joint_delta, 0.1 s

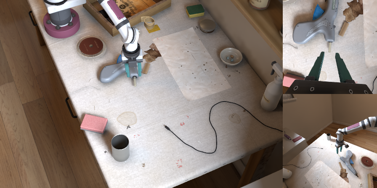R joints -17 52 69 -14 70 17, 479 169 86, -3 7 -100, 36 93 5, 36. Camera 1510 -259 1460, -54 24 -81, 41 91 0

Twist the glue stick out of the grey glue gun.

R499526496510474504500
